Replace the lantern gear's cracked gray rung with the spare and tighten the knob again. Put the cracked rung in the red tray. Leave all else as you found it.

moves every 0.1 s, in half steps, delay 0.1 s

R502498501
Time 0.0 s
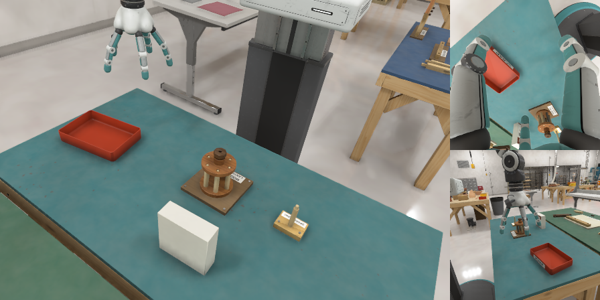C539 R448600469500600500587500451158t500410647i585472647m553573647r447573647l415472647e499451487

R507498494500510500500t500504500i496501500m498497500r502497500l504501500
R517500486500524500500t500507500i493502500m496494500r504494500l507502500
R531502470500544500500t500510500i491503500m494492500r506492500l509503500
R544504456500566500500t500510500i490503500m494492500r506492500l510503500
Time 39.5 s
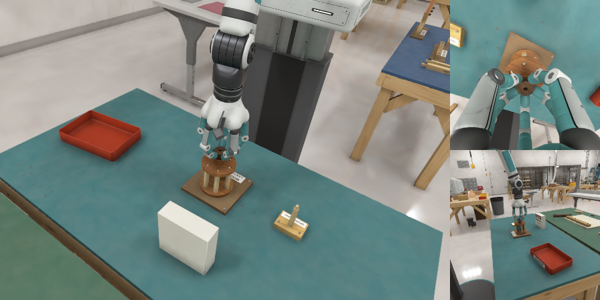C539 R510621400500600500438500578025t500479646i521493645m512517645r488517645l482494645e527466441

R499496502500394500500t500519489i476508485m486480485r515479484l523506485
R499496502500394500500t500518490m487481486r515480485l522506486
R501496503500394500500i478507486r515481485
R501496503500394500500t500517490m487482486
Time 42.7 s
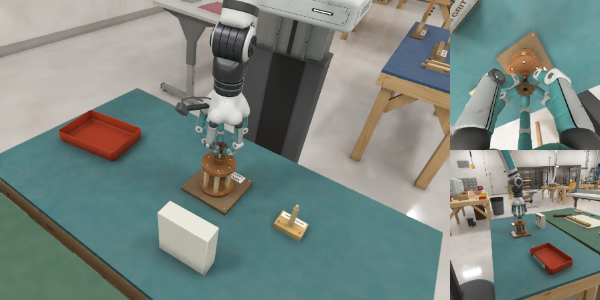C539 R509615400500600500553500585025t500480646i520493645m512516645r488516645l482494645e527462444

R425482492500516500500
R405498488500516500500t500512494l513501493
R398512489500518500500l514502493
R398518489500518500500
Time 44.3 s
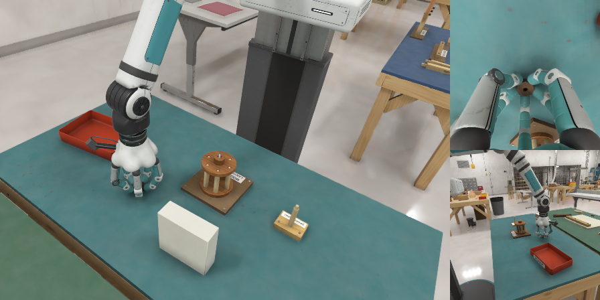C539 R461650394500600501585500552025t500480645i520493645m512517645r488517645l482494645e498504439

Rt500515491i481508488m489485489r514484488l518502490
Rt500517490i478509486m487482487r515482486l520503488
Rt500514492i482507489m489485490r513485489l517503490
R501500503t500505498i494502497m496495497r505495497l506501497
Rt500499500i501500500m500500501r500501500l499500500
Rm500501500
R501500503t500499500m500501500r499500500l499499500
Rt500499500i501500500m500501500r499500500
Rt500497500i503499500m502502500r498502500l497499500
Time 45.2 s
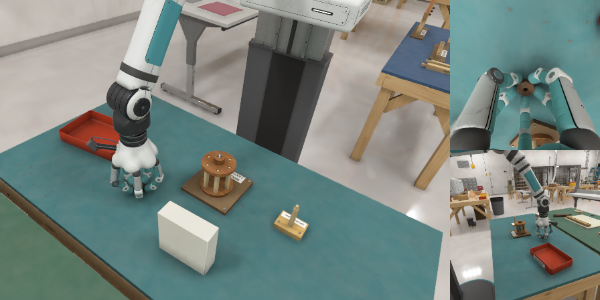C539 R461650394500600500585500552029t500478646i522493645m513519645r487518646l480494645e498504439

Rt500492500i508497500m505506500r496506500l492497500
R501496503t500488500i511496501m507510500r493510500l488495501
R499482502t500487500i513496501m508511501r492511501l486495501
R500464500498502499500
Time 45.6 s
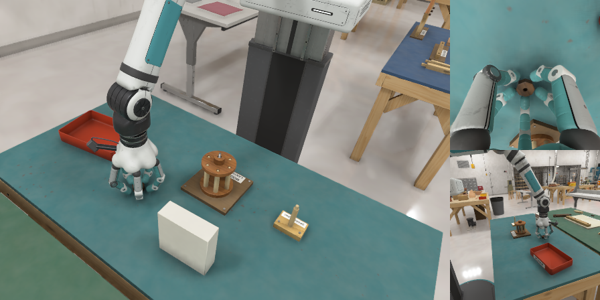C539 R461650394500600500585500552042t500470646i528491645m517523645r483523645l474492645e498504439

R502436501498504499500t500495501i505499501l494498501
R507416503500506500500l497499501
R518404504500508500500r499501500
R532404506501510498500
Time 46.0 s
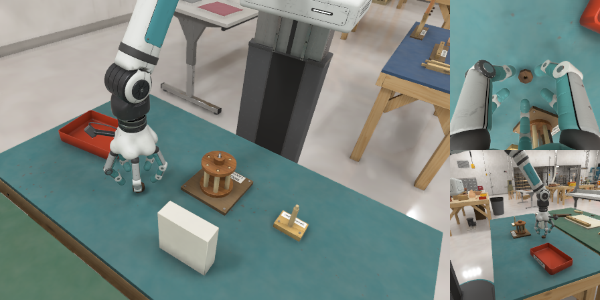C539 R461638394500600500587500550061t500461647i537488647m522531646r478531646l464488646e500493441

R553412509501512498500
R574428511502512501500
R591452513502510501500
R599472514501510498500
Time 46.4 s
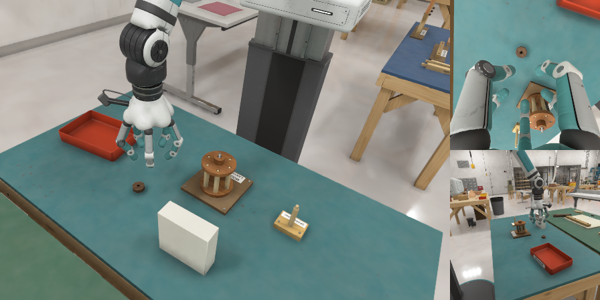C539 R472619395499600500591501543061t500461647i537488647m522531646r477531646l463488647e508475445

R603488516501510498500
R603498516501510498500
R603504516500508500500
R595508514498508499500
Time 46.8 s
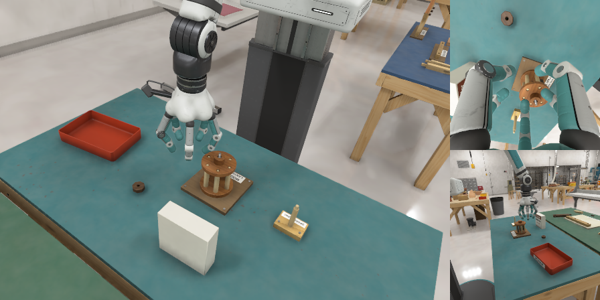C539 R494616398500600500593500536061t500461647i537488647m522531646r477531646l463488647e520466444

R568510511499506497500
R538512508501504498500
R517508506
hold
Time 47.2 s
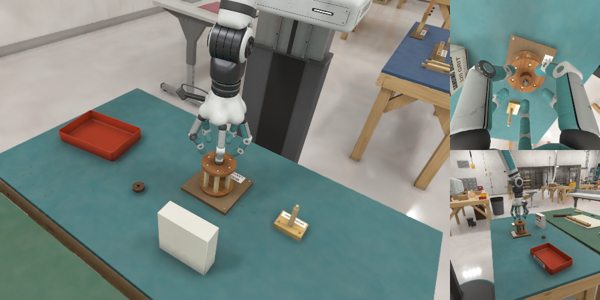C539 R510619400500600500595500531061t500461647i537488647m522531646r477531646l463488647e527465441

hold
hold
R499506502t500504500i496501500m499498500r502498500l504501500
R497514501t500508500i493502500m497495500r504495500l507502500
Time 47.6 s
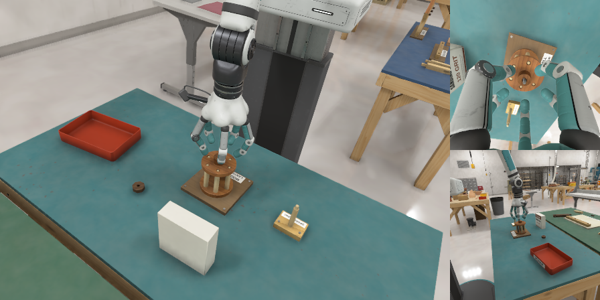C539 R510619400500600500595500531061t500462647i537488647m522531646r477531646l464488647e527465441

R497520501t500510500i490503500m495492501r506492501l510503500
R499522502t500511500i489503500m493491501r507491501l511504500
R500522504t500511500i488504500m493491500r507490500l511504500
R499518502t500506500i494502500m493491500r504495500l505502500
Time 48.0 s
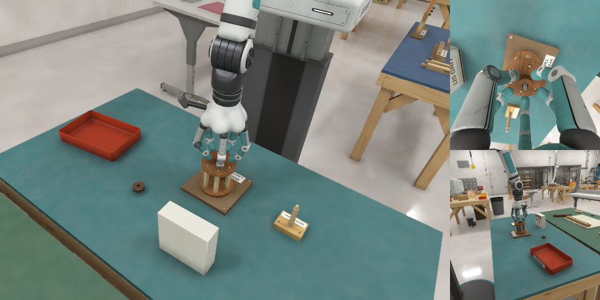C539 R510624400500600500595500531041t500473647i527491647m517523647r483523647l474491647e526468439

R499510502t500506499i494502499m496495499r504495499l506502499
Rt500502499i497501499m499498499r502498499l503501499
Rt500508497i489503495m495493495r506491495l511503495
Rt500513493i482506490m490486490r510485490l517506490
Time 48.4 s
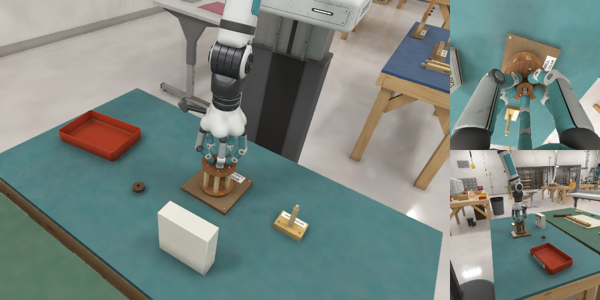C539 R510626400500600500595500531026t500479646i520494646m512517646r488517646l480494646e526470438

Rt500513493i482506490m489486490r511485490l518506490
Rt500513493i482506490m490486491r511485490l518506490
R501494503t500513493i482506489m489485490l518506489
R501482503t500514493i481506489r511484489l519506489
R499466502t500514492i480506488m489485489
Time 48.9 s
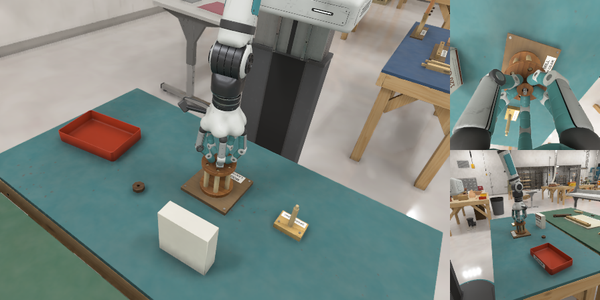C539 R510626400500600500595500531023t500481646i518494646m511516645r489516645l482494645e526470438

R499450502t500516491i478507486m487483487r513482487l522507486
R500436504500502500500t500518489i476508484m486481485r514480485l524507484
R496422505500506500500
R490420508500510500500
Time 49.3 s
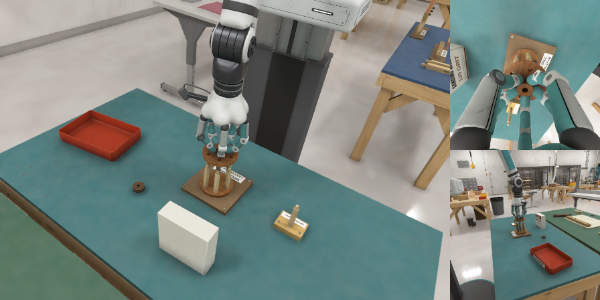C539 R510614400500600500595500530022t500481645i518494645m511516645r489516645l482494645e529459446

R469444519500510500500i476507484m486480485r514479484l525507484
R448476532500510500500t500518489i475508483l525508483
R426504541501512498500r515478483
R417522548500514500500
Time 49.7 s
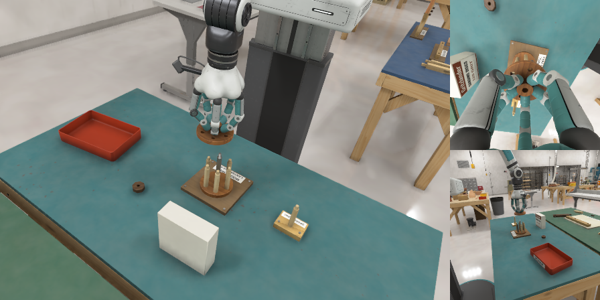C539 R504604403500600500597500524022t500481645i518494645m511516645r489516645l482494645e527454451

R419544547500516500500
R430562543500518500500
R444578536500518500500
R457588527499516502500
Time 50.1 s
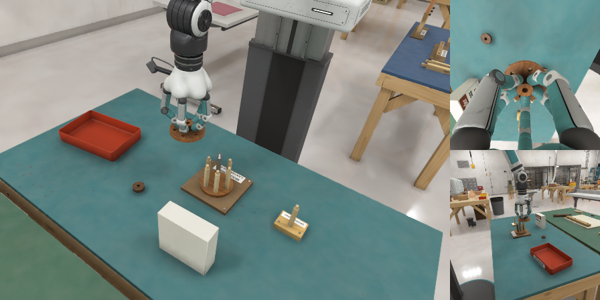C539 R486615414501600500599499510022t500481645i518494645m511516645r489516645l482494645e511464451

R472596518499514502500
R483598514499514502500
R491592509499512502500
R496578505499510502500
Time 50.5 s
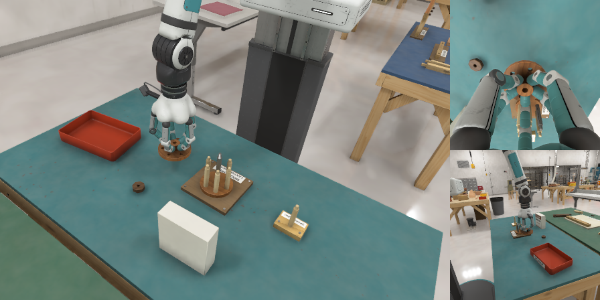C539 R480634417501600500600499500022t500481645i518494645m511516645r489516645l482494645e504477446

R499554502
R501530503
R502512501500500500500
R500502500
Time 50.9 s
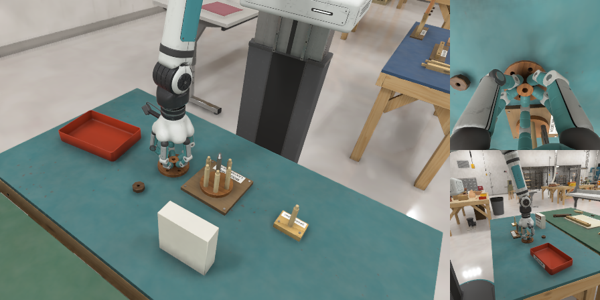C539 R480647417500600500600500496022t500481645i518494645m511516645r489516645l482494645e501488443

hold
Rt500519488i474508482m485479484l526507482
Rt500515492i480506488m488484489r512482488l520506488
Rt500505498i493502497m496494497r504494497l507502497
R501498503t500499500i501500500m501500500r500500501l499500500
Rr500501500
